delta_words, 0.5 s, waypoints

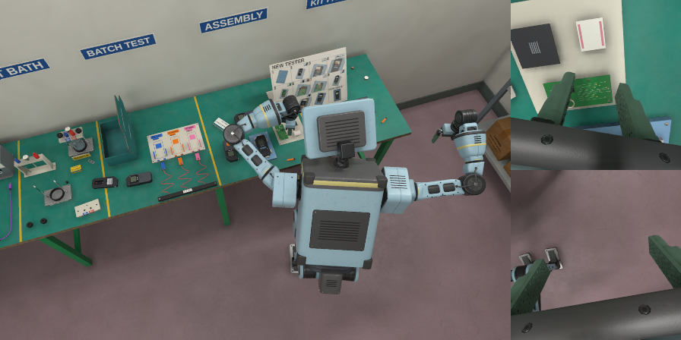R 937 1639 999, 0 100 0, 100 0 -7, 110. L 157 1664 1095, 3 100 0, -7 1 -100, 46. Base. Camera 1733, -1 89 46, 100 1 0

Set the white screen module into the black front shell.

R right 0 L right 46 down 12 away 11 ccw 21 tipleft 1
